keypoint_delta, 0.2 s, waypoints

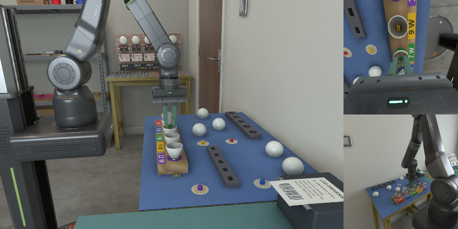R -12 268 807, 0 100 0, -100 0 -10, 15. Base. Camera 1148, -1 29 96, 100 2 0

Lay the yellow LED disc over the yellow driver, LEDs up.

R510483500510499500488499498 B500500500
